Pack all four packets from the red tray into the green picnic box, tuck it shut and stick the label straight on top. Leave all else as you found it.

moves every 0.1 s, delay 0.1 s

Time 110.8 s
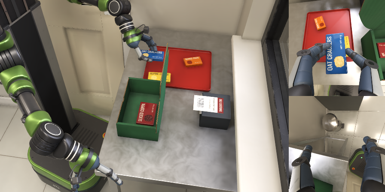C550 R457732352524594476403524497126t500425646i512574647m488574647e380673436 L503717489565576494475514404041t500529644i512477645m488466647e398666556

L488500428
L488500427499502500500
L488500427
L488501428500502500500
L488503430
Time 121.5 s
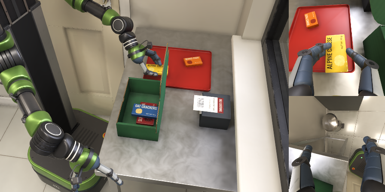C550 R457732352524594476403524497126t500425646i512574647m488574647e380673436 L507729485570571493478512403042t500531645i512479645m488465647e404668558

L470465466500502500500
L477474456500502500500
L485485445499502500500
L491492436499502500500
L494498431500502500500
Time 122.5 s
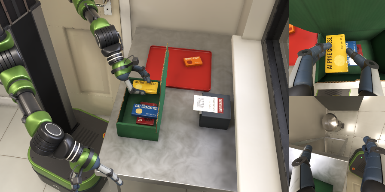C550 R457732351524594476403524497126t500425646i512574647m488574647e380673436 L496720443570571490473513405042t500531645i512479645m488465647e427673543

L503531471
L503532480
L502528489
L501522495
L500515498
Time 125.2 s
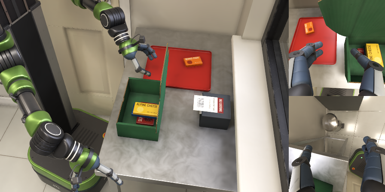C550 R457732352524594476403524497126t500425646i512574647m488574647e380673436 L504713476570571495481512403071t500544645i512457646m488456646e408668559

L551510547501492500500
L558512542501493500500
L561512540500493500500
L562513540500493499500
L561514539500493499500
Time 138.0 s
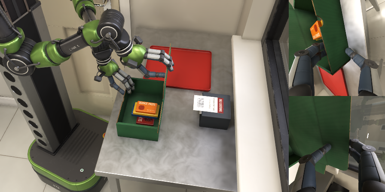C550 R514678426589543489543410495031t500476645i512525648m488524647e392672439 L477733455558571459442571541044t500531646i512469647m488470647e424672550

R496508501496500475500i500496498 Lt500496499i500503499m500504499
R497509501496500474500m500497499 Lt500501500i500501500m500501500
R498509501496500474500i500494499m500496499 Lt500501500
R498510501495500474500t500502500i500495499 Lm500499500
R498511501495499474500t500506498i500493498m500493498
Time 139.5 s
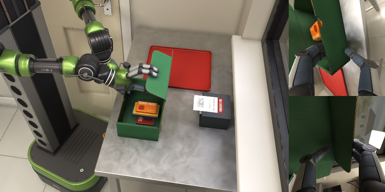C550 R504690428598484488484401505030t500478645i512526647m488525647e361672441 L477733454558571459442571541040t500529645i512472646m488472647e424672550

R479526504504500525500i500495499m500497499
R484528503504500526500i500492498m500494498 L500499501
R491526502504500525500i500491498m500492498 L501495501
R497524501504500523500i500490497m500491498 L501489502
R500518501503500518500i500489497m500490498 L499479507499499500500
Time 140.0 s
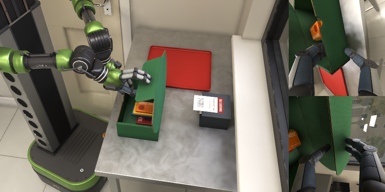C550 R497699429598516487517401500036t500476645i512529648m488529647e359671441 L476733455558571459442571541040t500529645i512472646m488472647e424672550

R500512500502500512500i500490497m500491498 L498469514
R494504500 L498462526498498500500
R485498498m500494499 L501459534497497499500
R472493494501499502500i500499500 L512460540496497499500
R464490488501499502500i500500501m500497500 L526462540496497499500
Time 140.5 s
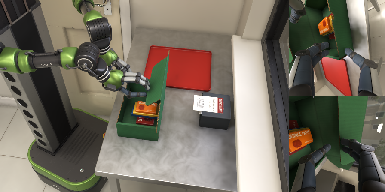C550 R494704429594532488532405497026t500476645i512518645m488520646e361672441 L477720463559570459441572538040t500529645i512472646m488472647e419670559

R467489476502498503500i500504502m500499500 L539465538496497499500
R476491462502496505500i500505501m500501500 L548467536496496499500
R490492448503495506500i500504501m500504501 L553468534496496498500
R499495439503494508500m500504501 L556469532496496498500
R505496433503493508500 L558471527496496498500
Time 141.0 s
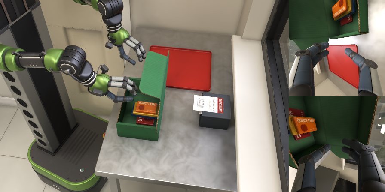C550 R484701416592538493538408496028t500476645i512522646m488521646e360671446 L493706477561567457440574531040t500529645i512472646m488472647e410670556

R507496431503493509500 L560475520496496499500
R509496431504493509500 L563480509496496499500
R511495434504493509500 L565484498496496499500
R519494443504493509500 L565488489496497499500
R530493454503493509500 L562490483496497499500
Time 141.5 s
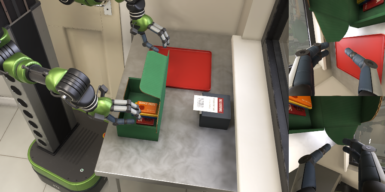C550 R488700390587549505549413496029t500476645i512522646m488522647e383673436 L518698482564564457440576524040t500529645i512472646m488472647e422673541

R544491469503493509500 L552492478
R555490481503493509500 L540494476498498499500
R561489491503494509500 L525496477
R560490498503494508500 L514498482
R552491506502495506500 L506499489
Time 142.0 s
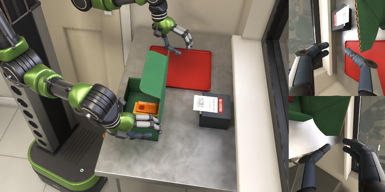C550 R507697379580558515559420497030t500476645i512522646m488522647e407666419 L536696473565562456440578520040t500529645i512472646m488472647e437673533

R542493513501497504500 L501499495
R529496516
R518498515
hold
R503499505500500500500
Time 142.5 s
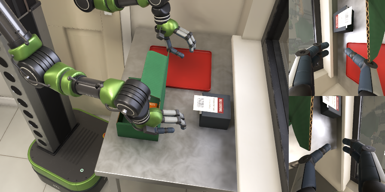C550 R521696383576562519563423498030t500476645i512522646m488522647e416662417 L537696471566562456440578519040t500529645i512472646m488472647e438673533

hold
hold
hold
R496499502t500492500i500509500m500509500 L496499501t500509500i500491500m500491500
R492499503t500483500i500517500m500517500 L492500502t500517500i500483500m500483500
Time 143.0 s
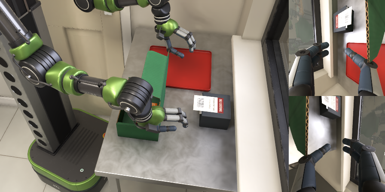C550 R522696384576562519563423498033t500474645i512524647m488524647e417662417 L537696471566562456440578519043t500531645i512471646m488470647e438673533

R485500504500499500500t500477500i500524500m500524500 L484500504t500521500i500479500m500479500
R478501505t500480500i500521500m500521500 L478501505
R472502506 L472502505500499500500t500510500
R469503507500501500500 L469503504t500506500
R469503510500502501500t500497500 L467503502500498501500
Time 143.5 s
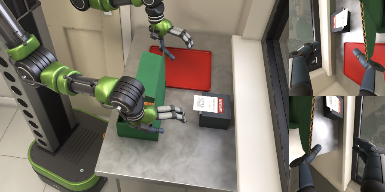C550 R514696386576562519563423499083t500450646i512550647m488550647e410665420 L529696472566562457440578519085t500553646i512450646m488450647e432673536

R471503514500504502500 L467503498500496502500t500503500
R475502520501505503500t500498500 L469502492500495503500
R480501526502506504500 L472501484500493504500t500500499
R486500531502506504500 L477500477500494504500t500499500
R492499534501504504500 L481499472500496505500t500498500
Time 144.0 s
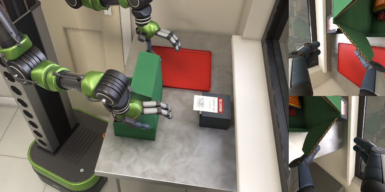C550 R504697393575565515566425494086t500447646i512550647m488550647e402669426 L517697469566564461436575516088t500555645i512450646m488450647e427673539

R496498534501502504500 L486498470500498504500t500498500
R499498532501500504500t500501500 L489498472501500504500t500497500
R500499525500500503500 L492498477
R500499518 L494499484
Rt500502500 L496499490500500501500t500498500
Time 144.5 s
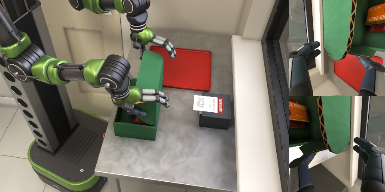C550 R504697403572568515570429493086t500447645i512550647m488550647e401670429 L513697460563568463433572516086t500553645i512450646m488450647e431673536

R499499506 Lt500498501
Lt500498501
Lt500498501
hold
Lt500498500
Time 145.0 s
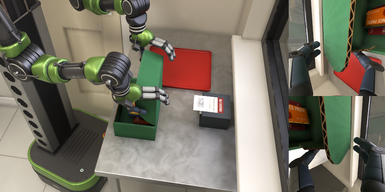C550 R504697405571569514570429493085t500448645i512550647m488550647e400670430 L512697458563568463432572517085t500552646i512450646m488450647e432673535

R499499501t500502500
R497499501t500507500i500494500m500494500 L497499501t500494500i500507500m500507500
R494500502500499500500t500512500i500488500m500489500 L494500502t500489500i500512500m500512500
R488502503t500512500i500488500m500489500 L488502503500501499500t500489500i500512500m500512500
R480506505499497500500t500512500i500488500m500488500 L480505504501502499500t500489500i500512500m500512500
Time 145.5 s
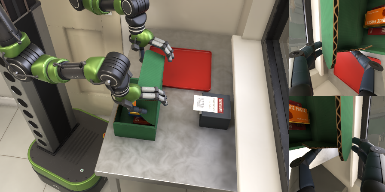C550 R503697405571569515570429494071t500455645i512543647m488543647e400670430 L512697458563568463432572517070t500545646i512458646m488458647e432673535

R473509506498496499500t500512500i500488500m500488500 L473509505502504498500t500489499i500511500m500512500
R469512507497494498500t500501500i500499500m500500499 L468512505502505497500t500498499i500501500m500501500
R468517507496493497500t500503499i500499499m500500499 L467516505503506496500t500496499i500502500m500502500
R469521507495492497500t500506498i500497499m500498499 L468521505503508495500t500494499i500504499m500503499
R472525506494491496500t500513498i500489499m500490499 L472525504504509495500t500492499i500507499m500506499
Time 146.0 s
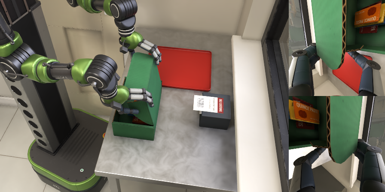C550 R493702407572568517568427501053t500465645i512535646m488535646e391672434 L501702459563567461436573523053t500536645i512465647m488467647e426673541

R476527506494491496500 L475528503504510494500t500490498i500511498m500509498
R480527505494491495500t500509499i500490499m500492499 L480527503505509494500t500491499i500511499m500508499
R485523504494492496500t500508498i500489498m500493499 L485523502504508495500t500492499i500511499m500507499
R490517503t500505500i500491499m500496500 L490516502503506496500t500493499i500511499m500505500
R494510502497497499500t500502500i500493499 L494510501t500496500i500508499
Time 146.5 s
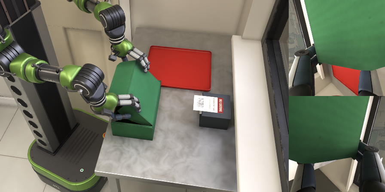C550 R484712409573565521563424516031t500477643i512527646m488523645e378673440 L493712460563564457446576535032t500524644i512473646m488478645e421672550

Rt500500501i500495500m500500501 Lt500498501i500506500m500501501
Rt500500501i500497500m500501501 Lt500500501i500505500m500499501
Rt500499501m500502501 Lt500501500i500503500m500498501
Ri500498500 Lt500501500
Rt500499500m500502500 Lt500501500i500502500m500498500
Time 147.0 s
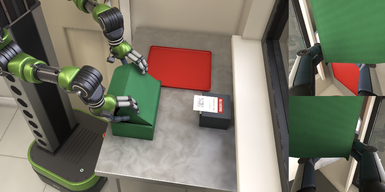C550 R484713409573565521563424518033t500475645i512526646m488524646e377673440 L492713460563564457447577536033t500526645i512474646m488478646e421672551

Rt500499500i500499500 Lt500501500m500498500
R499498498t500497500i500501500m500503500 L500501502500502500500t500502500i500501500m500497500
R497495494t500492501i500507501m500508501 L502502504501504500500t500504500i500497500m500495500
R490485490t500487500i500512500m500512500 L505504507501508501500t500506501i500495500m500493501
R481473488t500488500i500512500m500511500 L508507510502513502500i500495500
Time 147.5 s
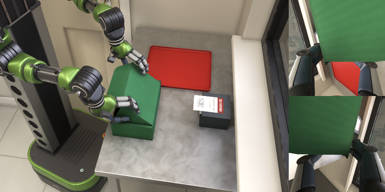C550 R483712408573565520563424518047t500468646i512531647m488532647e378673440 L493714461561565455448576539041t500529645i512471647m488472646e420672551

R471460492t500491500 L510509512502517503500t500504501i500497500m500496500
R464451498t500496500 L512510512502519503500t500503500i500499500
R466453513t500499500i500501500m500502500 L512509508503521503500t500501500
R473461529 L513508504503521502500
R484475547 L512507500504521502500t500499500i500503500
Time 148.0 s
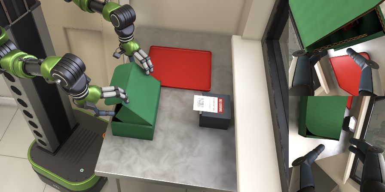C550 R472697407573565520563424518062t500460645i512539647m488538646e374673443 L497717464548568444456573552050t500533646i512465647m488469646e418672549

R494488560 L512507498504520502500i500504500
R500497569501500499500 L510506497503517502500i500505499
R503502572 L507505498502513502500i500506499
R505506570 L504503498502509501500i500507499
R506509566 Li500507500
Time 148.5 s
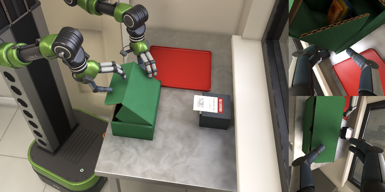C550 R471694434574565520563424517062t500460645i512539647m488539646e361672444 L501719463531571437468570564049t500533646i512465646m488468646e423673542

R509514553 L499501500501502500500
R512520538 L499501500i500508500
R516524522 Li500508499
R518526510500500500500 L499501500i500508499
R516525504 L498502500i500508499
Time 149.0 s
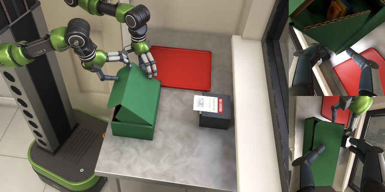C550 R476701449574565520562424517062t500460645i512539647m488539646e362672440 L501720463529572437469570565048t500533646i512468647m488468646e424673542

R512523501 L497503500
R505522501 L495505501
R500521501 L494506501
R495520501 L493507502
R492520502500500500500t500500501 L493507502
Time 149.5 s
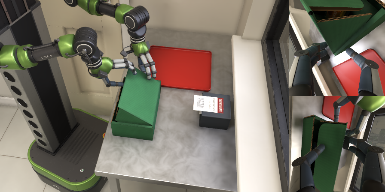C550 R479710449574565520563424517062t500460645i512539647m488539646e363672440 L500721463529572437469570565047t500533646i512469647m488468646e423673543

R487519503499503502500 L494507502
R484519505499506505500 L494506501
R482520507498511508500 L495505501
R482521508498516511500 Li500506499
R483524508498517511500t500500499 L498500502500498500500
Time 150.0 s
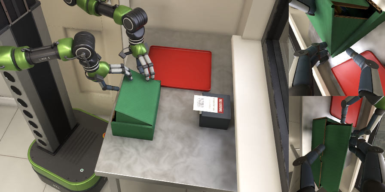C550 R473718450570570512569429511063t500460646i512540647m488539646e360672438 L498723463529572437469570565047t500533646i512469647m488468646e422673544

R485527508499516510500 L500495503499496501500
R488528506500512507500 L506488502497493502500i500502500
R492526504500507505500i500497500m500499500 L513483500496489503500i500497501
R495520502 L526481494494486504500i500495501
R497514501m500498500 L539481487494484504500
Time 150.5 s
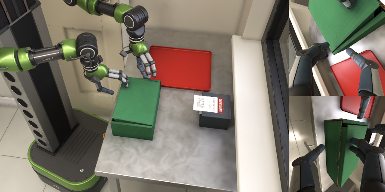C550 R469728452564577501577436501064t500460645i512541647m488541647e362672437 L502719464534570438461571559046t500533646i512471647m488468646e423673542

R497509501i500496500 L550483481493482505500
Rm500497500 L557484477493482505500
Ri500496500 L561485475493482505500i500499500
Ri500496500m500496500 L562485474493482505500
Ri500496500 L560486473493482505500
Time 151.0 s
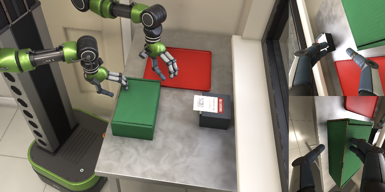C550 R469730452564577501577436500063t500460645i512540647m488540647e362672437 L524714455544567440444572540047t500533646i512469647m488468646e439672530

Ri500496500 L557488471493482505500
Ri500496500 L547495467493482505500
L536503463493483505500
Rm500497500 L522509464494485504500
L512512470495488503500
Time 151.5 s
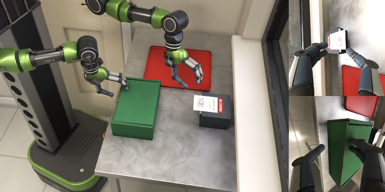C550 R469730452564577501577436500062t500460645i512539647m488539647e361672437 L542712443552566445432571521047t500533646i512469647m488468646e453669521

L504509480
Ri500497499 L500505489
hold
hold
L499500500
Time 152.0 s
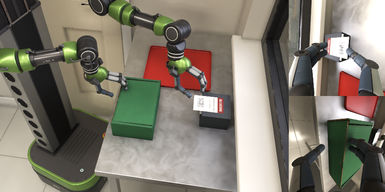C550 R468730452564577501577436500061t500460645i512538646m488539647e361672437 L544715436555565448430570512047t500533646i512469647m488468646e457666516

Ri500498500
Rt500502500 Lt500498500i500502500m500501500
R499497500500498500500t500505501i500500501m500499500 L499503500t500495500i500505500m500505500
R498492498500495499500m500500499 L499507498t500495500i500505500
R496484496501490499500t500505500m500500499 L499514497t500495500i500505500m500505500
R494475494501485498500t500502500i500498500m500498500 L498520495t500498500i500501500m500501500
R492468492501480498500t500502500i500499500m500499501 L499523496t500495499i500504499m500503500
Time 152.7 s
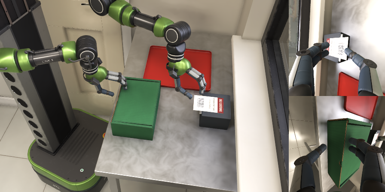C550 R468728452564577505576436505056t500465646i512538647m488538646e360672437 L544718436555565447430570513036t500527646i512474647m488473646e457666516

R491463491501477498500t500502500i500495500m500495501 L501523496t500499500i500501500m500500501
R493463489501476498500i500495500m500495500 L504519498t500495499i500504500m500503500
R496465486502475498500i500495500m500495500 L507515498t500501500i500500501m500501500
R503472480502475498500t500505499i500497499m500497499 L509509499
R512479474502474497500t500500499m500498500 L511505499i500499500
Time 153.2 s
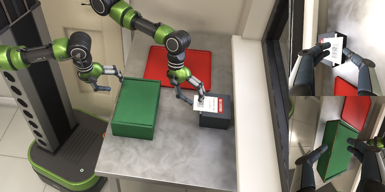C550 R465714448561574527570433527048t500467646i512532647m488533647e359671441 L545726434555565447430570513031t500524645i512476647m488475647e460665514

R519486467501474497500t500499500 L511501499
R524492463501475498500 L509500499
R521495469501480498500
R513497480 L502499500
hold
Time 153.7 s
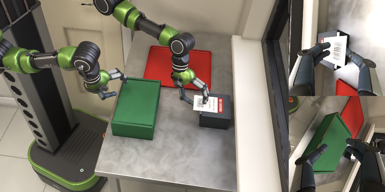C550 R473710436551572547556430545047t500467646i512531646m488531647e373673441 L549727433555565447430570513033t500525645i512476647m488475647e463663512

R500499498
hold
L499499501
hold
hold
